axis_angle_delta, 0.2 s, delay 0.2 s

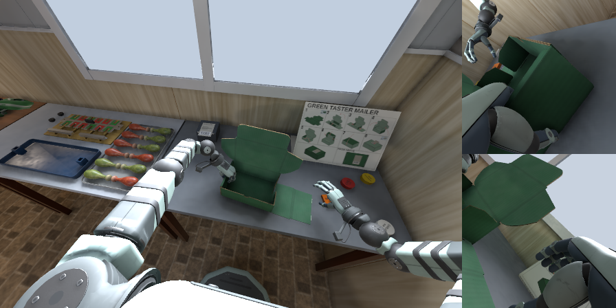R 507 -277 83, 55 36 -75, 62 42 66, 66, tips 13 0 104, 18 79 105, 4 78 105, -10 79 102. L 532 113 20, -2 -7 -100, 26 96 -7, 3, tips 13 -26 104, 17 -42 105, 5 -41 104, -11 -40 102. Base. Camera 129 14 696, 64 14 -76, 21 -98 0

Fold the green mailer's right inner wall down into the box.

right position: 0.0 -0.3 -1.9; rotation: -0.31 -0.54 -0.78 0.2; gripper: 6.6; thumb: 0.0 0.0 0.0; index: 0.0 0.0 0.0; middle: 0.0 0.0 0.0; ring: 0.0 0.0 0.0
left position: -0.1 -0.1 -0.5; rotation: -0.40 0.89 0.20 0.3; gripper: 0.0; thumb: 0.2 -2.7 -1.2; index: 0.0 1.6 -0.8; middle: -0.1 0.5 -0.3; ring: 0.1 0.4 -0.2
base: 0.0 0.0 0.0
